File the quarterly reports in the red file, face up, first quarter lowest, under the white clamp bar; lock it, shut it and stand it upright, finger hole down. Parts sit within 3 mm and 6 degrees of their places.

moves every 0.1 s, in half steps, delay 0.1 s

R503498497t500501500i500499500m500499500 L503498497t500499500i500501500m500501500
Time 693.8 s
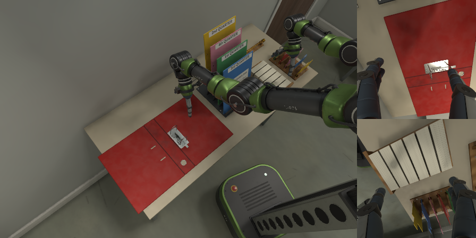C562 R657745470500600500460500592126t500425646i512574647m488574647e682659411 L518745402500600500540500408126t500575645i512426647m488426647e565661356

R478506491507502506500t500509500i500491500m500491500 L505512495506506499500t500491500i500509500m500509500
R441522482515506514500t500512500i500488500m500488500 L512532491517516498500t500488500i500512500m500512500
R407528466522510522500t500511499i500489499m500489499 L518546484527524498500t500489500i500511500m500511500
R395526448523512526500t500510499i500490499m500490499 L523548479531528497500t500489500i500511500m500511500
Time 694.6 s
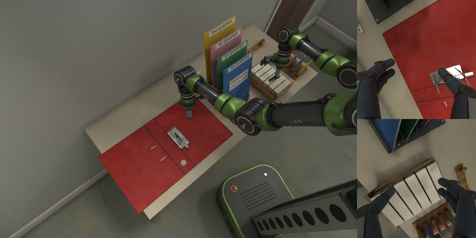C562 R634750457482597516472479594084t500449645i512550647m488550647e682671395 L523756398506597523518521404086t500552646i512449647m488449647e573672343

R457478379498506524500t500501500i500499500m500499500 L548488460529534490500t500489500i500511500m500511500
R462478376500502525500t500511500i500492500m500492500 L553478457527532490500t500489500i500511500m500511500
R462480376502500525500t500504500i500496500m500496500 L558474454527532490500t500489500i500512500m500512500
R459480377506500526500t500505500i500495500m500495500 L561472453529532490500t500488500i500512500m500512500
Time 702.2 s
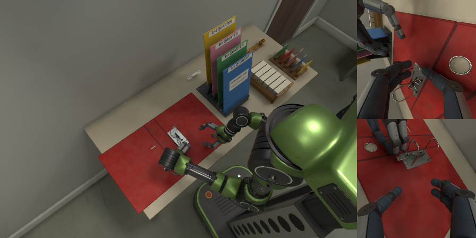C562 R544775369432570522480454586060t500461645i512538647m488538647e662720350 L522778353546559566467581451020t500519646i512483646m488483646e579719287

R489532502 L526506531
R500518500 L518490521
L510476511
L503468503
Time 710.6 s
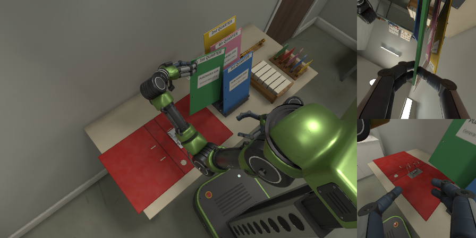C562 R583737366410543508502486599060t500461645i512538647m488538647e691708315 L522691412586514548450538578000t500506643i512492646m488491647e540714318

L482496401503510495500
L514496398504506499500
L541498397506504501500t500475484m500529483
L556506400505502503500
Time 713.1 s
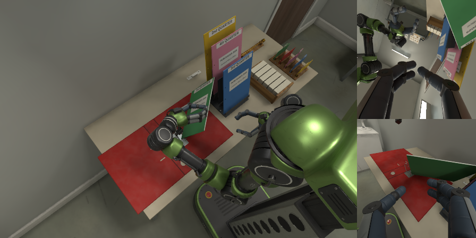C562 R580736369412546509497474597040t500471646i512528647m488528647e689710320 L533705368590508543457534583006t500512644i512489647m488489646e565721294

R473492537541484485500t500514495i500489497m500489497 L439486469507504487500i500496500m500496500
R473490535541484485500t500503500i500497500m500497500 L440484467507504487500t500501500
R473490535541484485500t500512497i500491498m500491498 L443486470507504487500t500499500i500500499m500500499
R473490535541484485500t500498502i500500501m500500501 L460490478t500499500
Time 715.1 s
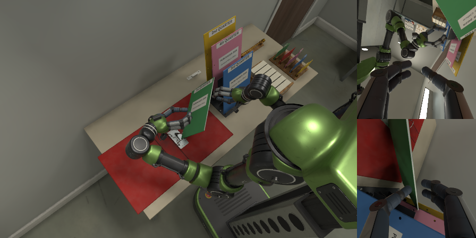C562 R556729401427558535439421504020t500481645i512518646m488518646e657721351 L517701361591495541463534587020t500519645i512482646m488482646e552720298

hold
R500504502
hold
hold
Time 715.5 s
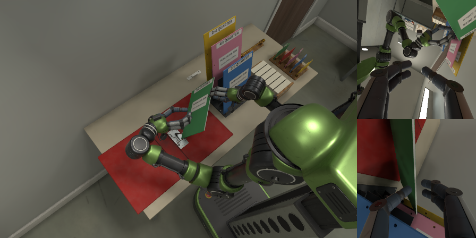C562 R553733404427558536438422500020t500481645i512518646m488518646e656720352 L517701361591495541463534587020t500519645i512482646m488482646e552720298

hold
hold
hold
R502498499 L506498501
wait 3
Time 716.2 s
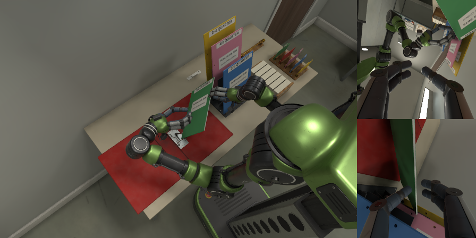C562 R553733404427558536438422500020t500481645i512518646m488518646e656720352 L517701361591495541463534587020t500519645i512482646m488482646e553720298

hold
R494502499500500498500
R488508497501502496500t500501500i500498500m500498500
R485516501t500504499i500497499m500497499
R486522505t500501500i500498500m500498500
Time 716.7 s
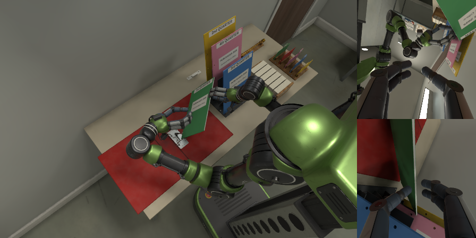C562 R552734404428559537437423500019t500482645i512517646m488517646e654720353 L517701361591495541463534587020t500519645i512482646m488482646e553720298

R488526509t500505498i500496499m500496499
R489526512t500501501i500499501m500499501
R492522508t500503501i500497501m500497501
R494516507i500497501m500497501
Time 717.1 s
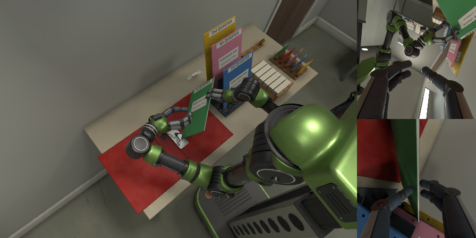C562 R549738406428559537436423500012t500485645i512515646m488515646e653720353 L517701361591495541463534587020t500519645i512482646m488482646e553720298

R497512503t500504500i500495500m500495500
R499508504t500505500i500495500m500495500
Rt500505500i500495500m500495500
R502502500t500499500i500495500m500495500
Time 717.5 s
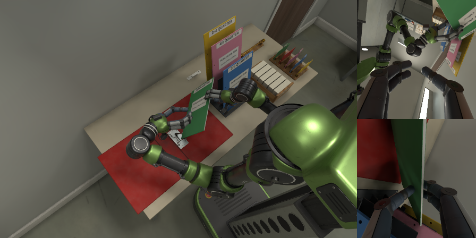C562 R548740406428559537436423500005t500489645i512510647m488510647e653720353 L517701361591495541463534587020t500519645i512482646m488482646e553720298

Rt500507497i500494497m500494497
Rt500520489i500485492m500485492
Rt500531480i500479487m500478487
Rt500531479i500477487m500476486
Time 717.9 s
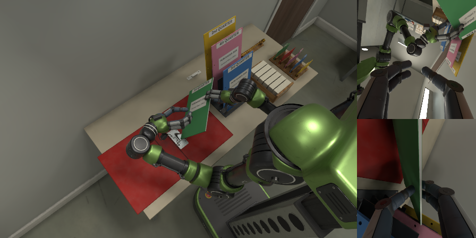C562 R548741407429559537436423500000t500491645i512507646m488508646e653720353 L517701361591495541463534587020t500519645i512482646m488482646e553720298

hold
R502494499t500529481
R500482498504496499500
R501468496511494496500
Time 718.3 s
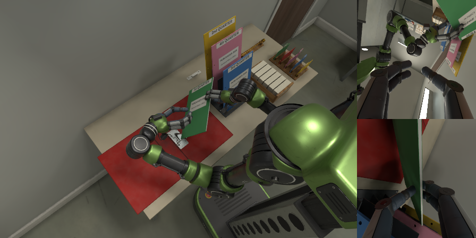C562 R548740407429559537436423500000t500492644i512507646m488508646e652720353 L517701361591495541463534587020t500519645i512482646m488482646e553720298

R501458494516490493500
R504454493516488493500
R504450493516486493500
R506450491518484494500
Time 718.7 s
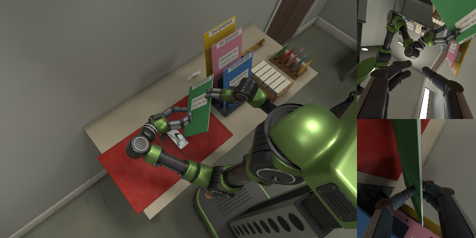C562 R548734406429559538433426490000t500492644i512507646m488508646e651720354 L517701361591495541463534587020t500519645i512482646m488482646e553720298

R508450492520480494500
R511452490522476495500
R513454489522474495500
R515456487521472497500
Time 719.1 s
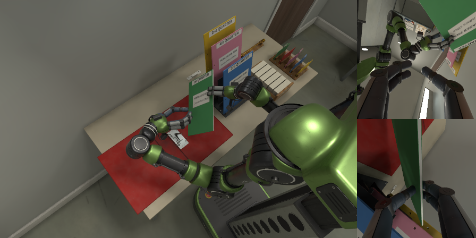C562 R549726404426557536433431473000t500492644i512507646m488508646e651720353 L517701361591495541463534587020t500519645i512482646m488482646e553720298

R518462486519472498500
R519468488519472498500
R519474488518470500500
R519478488516472502500
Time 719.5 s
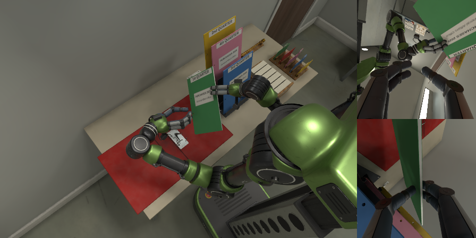C562 R552720402422555529438436455000t500492644i512507646m488508646e655720352 L517701361591495541463534587020t500519645i512482646m488482646e553720298

R514484491512480503500
R510492494506490501500t500528482m500475485
hold
hold
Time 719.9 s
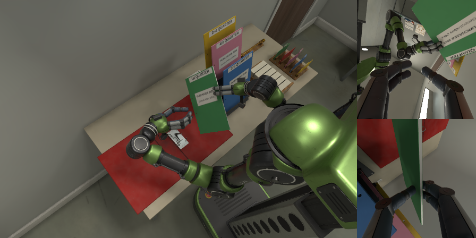C562 R553717401419553524444439444000t500492644i512507646m488508646e658721351 L517701361591495541463534587020t500519645i512482646m488482646e553720298

hold
R512496495505488503500
R518492492511476507500
R525492489514468510500
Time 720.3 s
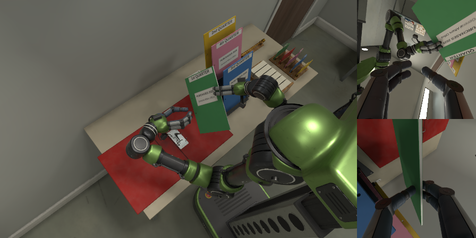C562 R554717400417552521448440439000t500492644i512507646m488507646e661721350 L517701361591495541463534587020t500519645i512482646m488482646e553720298

R526492488514466511500
R527494488514464511500
R525496489513464513500
R525500489513466515500
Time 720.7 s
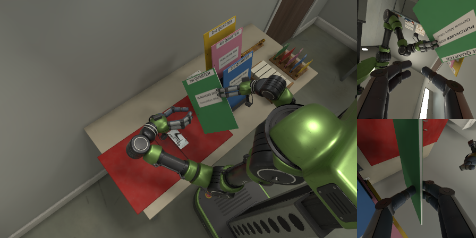C562 R558716398411545506466443425000t500492644i512507646m488507646e670720345 L517701361591495541463534587020t500519645i512482646m488482646e553720298

R525502489512466517500
R525502489512468519500
R525502491512468519500
R523502491511468521500
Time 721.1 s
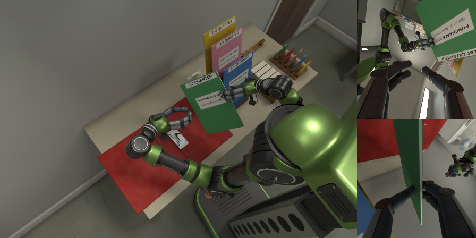C562 R562717396407536491487446417000t500492644i512507646m488507646e676718338 L517701361591495541463534587020t500519645i512482646m488482646e553720298

R523504491509468523500
R521504491509470525500
R521504491507470524500
R521504491506470526500
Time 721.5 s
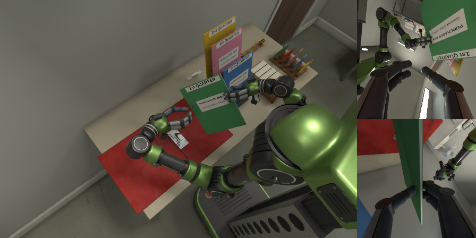C562 R565717395406526477507450414000t500492644i512507646m488507646e677717334 L517701361591495541463534587020t500519645i512482646m488482646e553720298

R519502490504470528500
R519502490503472530500
R517502488503472530500
R517502488501472529500
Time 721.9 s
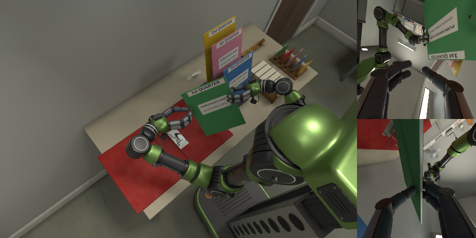C562 R568718393409513462529455416000t500492644i512507646m488507646e674717330 L517701361591495541463534587020t500519645i512482646m488482646e552720298

R518504486499472531500
R518504486499472531500
R518504484497474530500
R518504484497474530500
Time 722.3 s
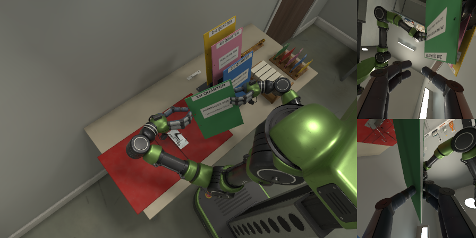C562 R571719390416496446552463423000t500492644i512507646m488507646e670718332 L517701361591495541463534587020t500519645i512482646m488482646e553720298

R518506484495474532500
R520508484495474532500
R520508484493476529500
R515504489495484521500
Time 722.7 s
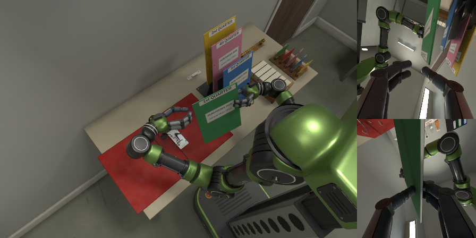C562 R574720387426482435567470432000t500492644i512507646m488507646e668719335 L517701361591495541463534587020t500519645i512482646m488482646e553720298

Rt500527483
hold
R502498499500498502500
hold
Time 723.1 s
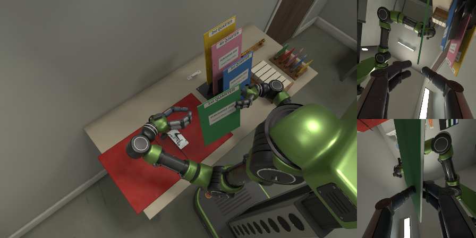C562 R575720386431476432572474436000t500492644i512507646m488507646e666719337 L517701361591495541463534587020t500519645i512482646m488482646e553720298

hold
hold
L521510505505498497500t500498499i500501500
L540522514512498493500t500492497i500506498m500505498
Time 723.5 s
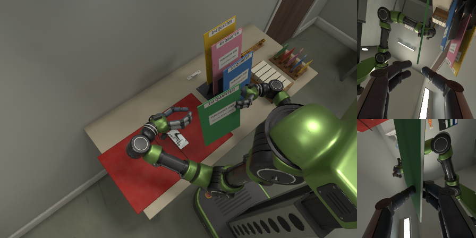C562 R575720387431476431573474436000t500492644i512507646m488507646e666719337 L518701361591494541463533587020t500519645i512482646m488482646e553720298

L553526521514496491500t500498500i500502500m500501500
Rm500474484 L554520523514498493500t500492497i500506498m500506498
L552510523509498496500t500503501i500499501m500500501
L546500521t500498500i500502500m500502500
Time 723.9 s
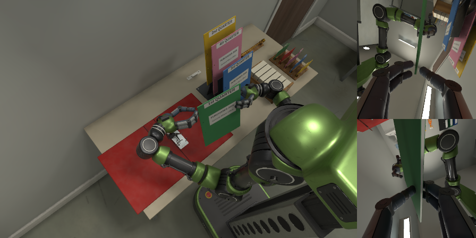C562 R575720386431476431573474436000t500492644i512507646m488507646e666719337 L527705365590487541464528589009t500513643i512487645m488486645e562721295

L535496517t500502502i500500501m500499501
L524496512t500499502i500503501m500503501
L517498508t500498501i500503501
L513498505t500496500i500504500m500504500
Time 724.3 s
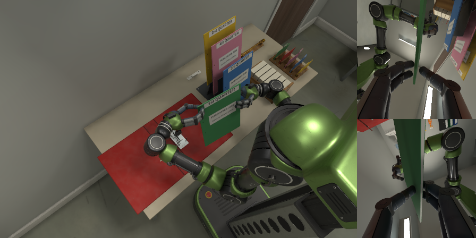C562 R575720386431476431573474436000t500492644i512507646m488507646e666719337 L531705368590487541463528589009t500513646i512488647m488487646e565721294

Lt500495500i500505500m500505500
Lt500495500i500505500m500505500
L502498499t500495500i500502500m500504500
Lt500496498i500504498m500502499
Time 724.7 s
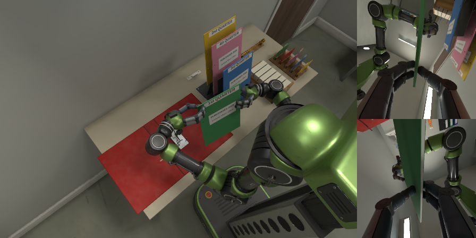C562 R575720387431476431573474436000t500492644i512507646m488507646e666719337 L532705369590486541463528589002t500509646i512491647m488491647e566721294

Lt500484491i500513493m500512494
Lt500474483i500523488m500521489
Lt500470479i500526485m500525486
Lt500471480
Lt500472481
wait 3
L500498498
hold
hold
R502500499t500514493i500488494m500486493
Rt500501500i500499500m500499500
Rt500499500i500501500m500501500
Rt500498500i500503500m500502500
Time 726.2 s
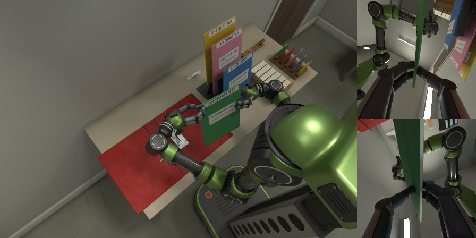C562 R575720386431476431573474436001t500490644i512508646m488509647e666719337 L532704369590487541463528589000t500507644i512492646m488492646e566721294

Rt500497499i500503499m500503499 L500498498
Rt500492500i500509500m500509499
Rt500490501i500509501m500509500
Rt500490501 Lt500473482i500525487m500526485
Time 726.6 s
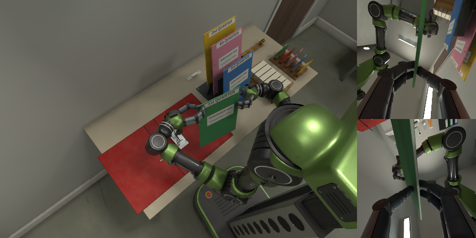C562 R575720386431476432573474437009t500486644i512512646m488512646e666719337 L532705368590487541463528589000t500507644i512492645m488491646e565721294

Rt500492501
Rt500498500
Rt500502500i500501500
hold
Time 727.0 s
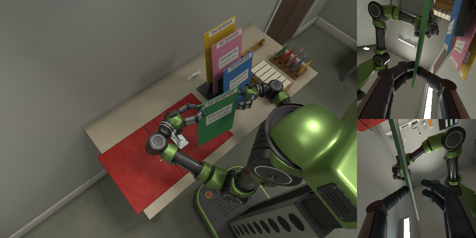C562 R575720386431475431573474437025t500477645i512518647m488519646e666719337 L532704368590487541463527589000t500507644i512493645m488491646e565721294

hold
hold
R515498508
R536494523
R554490531497500497500t500490500i500510500m500510500
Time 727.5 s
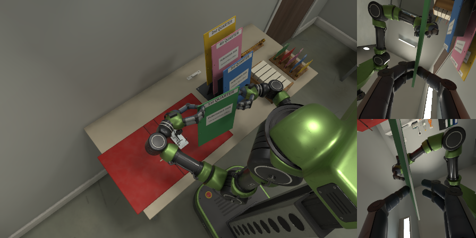C562 R575720387431475431573474437024t500478645i512519647m488519646e666719337 L532704368590487541463528589000t500507644i512493645m488491646e565721294

R563488529492498492500t500482500i500518500m500518500
R565484513485496486500i500517500m500517500
R561482496476494480500t500491500i500511500
R553480484471492475500 L505498497498500501500i500524487m500527484
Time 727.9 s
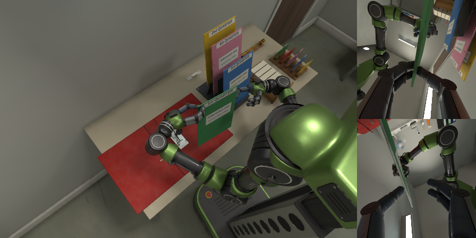C562 R586718392431475432572466439055t500462645i512535647m488535647e664719336 L532704369590487541463528589000t500507644i512493645m488491646e565721294

R544480478468492472500 L510500500494498507500
R534480477466492471500 L518500502489498512500
R526482477464492471500 L521500505486498515500
R515484479463494473500 L521500505486498515500
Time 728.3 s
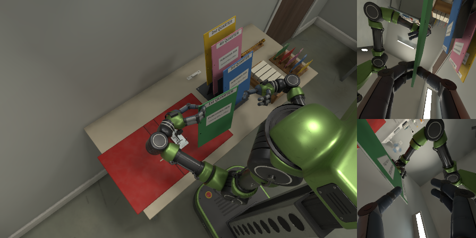C562 R593715388429474434566444450060t500461645i512537647m488537646e663719332 L534705369590493542461529587000t500507644i512493645m488491646e567720293

R508486481463496473500 L521500505486498515500
R501488480465496473500 L521500505486498515500
R496488481466498471500 L521500505486498515500
R491490479466498471500 L518500504489500514500
